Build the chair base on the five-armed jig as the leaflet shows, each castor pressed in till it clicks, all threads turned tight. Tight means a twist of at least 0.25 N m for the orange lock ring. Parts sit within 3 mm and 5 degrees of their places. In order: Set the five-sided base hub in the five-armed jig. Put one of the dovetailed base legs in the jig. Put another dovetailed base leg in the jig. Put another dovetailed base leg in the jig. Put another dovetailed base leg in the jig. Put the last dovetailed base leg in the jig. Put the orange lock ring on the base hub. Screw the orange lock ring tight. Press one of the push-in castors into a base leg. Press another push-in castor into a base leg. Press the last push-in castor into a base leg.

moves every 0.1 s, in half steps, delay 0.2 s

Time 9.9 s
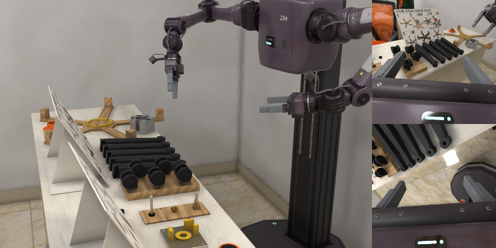C518 R487627756500589454513546588110e526555851 L564610652407515534535502594110e669534634

R482454490519504508500e464470468
R483454499519506508500e468464469
R479452504517508511500e476464470
R478454508516508513500e482462475
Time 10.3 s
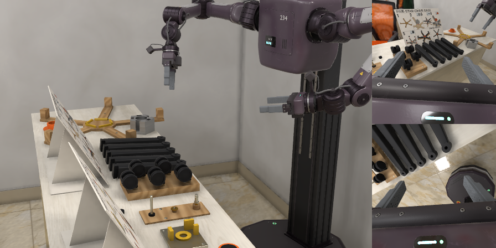C518 R484620754496593464514536592110e520551846 L564610652407515534535502594110e669534634

R479456514516508513500e486462479
R479456516516508513500e489460478
R482456516514508511500e491464480
R483458517511510512500e495468483
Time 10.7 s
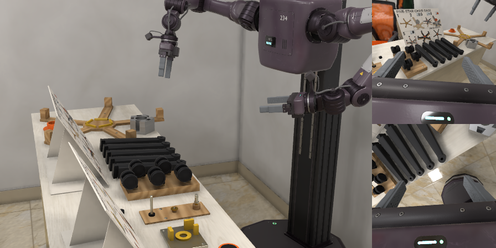C518 R478609756484596478518525595110e516541840 L564610652407515534535502594110e669534634

R485464516511510512500e497468485
R487468516510508510500e499472486
R490472515506506508500e500478490
R493476512505506507500
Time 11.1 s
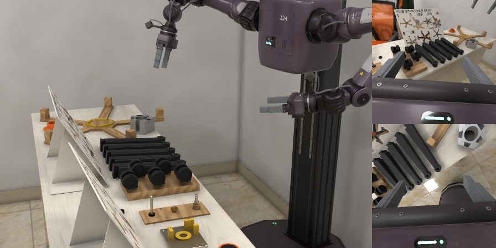C518 R475601759475596487522519596110e516536838 L564610652407515534535502594110e669534634

R495484509505504504500
R498492506503502503500
R500496503
hold
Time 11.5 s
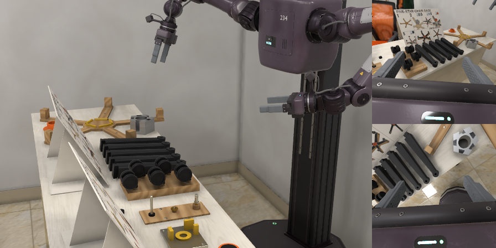C518 R473597761471595491525516595110e516532837 L564610652407515534535502594110e669534634

R502498501
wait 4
R503498503
hold
hold
hold
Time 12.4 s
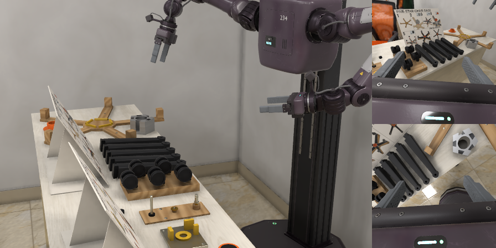C518 R473597761471595492525516595110e516532836 L564610652407515534535502594110e669534634

R495520516502500501500
R485544531504500501500
R475568549507502501500e503526513
R468584562509502502500e504530514
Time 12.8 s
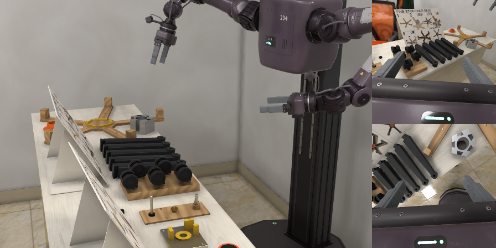C518 R471601765470595493525515596110e516535838 L564610651407515534535502594110e669534634

R467592566510502503500
R468594567513502503500e501544514
R468594567513502503500e500546510
R468592562512502502500e499542507
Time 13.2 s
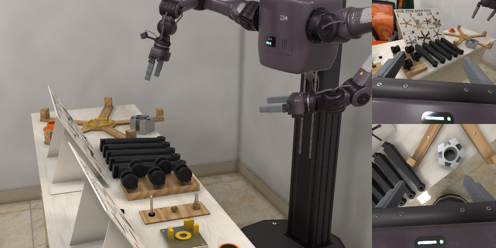C518 R465619777469595500526508596110e517540841 L564610652407515534535502594110e669534634

R471582548509502502500e494530498
R476572532506500502500e491518492
R482552516503500503500e488516490
R489536507e492512491
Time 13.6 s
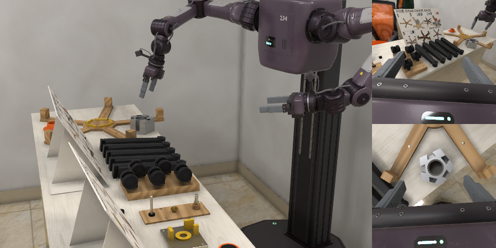C518 R458639789469595508528501596110e517549842 L564610652407515534535502594110e669534634

R496518502e495510496
R500502500e500502497
hold
hold
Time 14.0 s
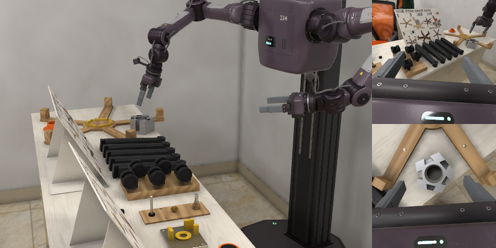C518 R455646790468594509528500596110e515552841 L564610652407515534535502594110e669534634

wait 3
R501498498
hold
hold
R502498501
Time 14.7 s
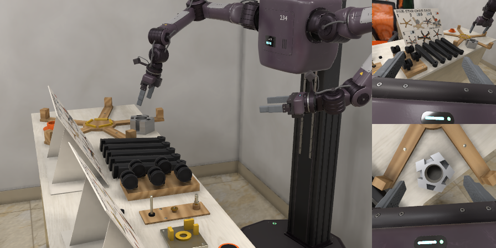C518 R455645790468594509528500596110e515552841 L564610652407515534535502594110e669534634

hold
R503508503
R505526504
R506546505
R502562507
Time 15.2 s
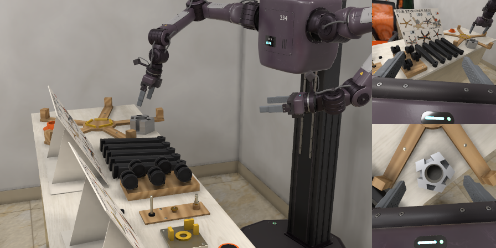C518 R456647790468594509528500596110e515552841 L564610652407515534535502594110e669534634

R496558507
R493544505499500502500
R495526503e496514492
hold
